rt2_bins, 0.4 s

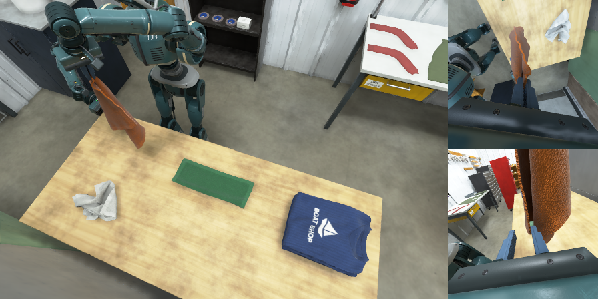R 405 -39 1090, 1 96 -26, 100 -1 -1, 31. L 477 65 1420, -4 -30 -95, 86 -50 12, 3. Base. Camera 835 686 1936, -43 -19 -88, -35 93 -3

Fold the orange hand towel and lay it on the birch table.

0 128 132 127 128 128 128 182 128 128 128 128 128 128 254 128 128 128
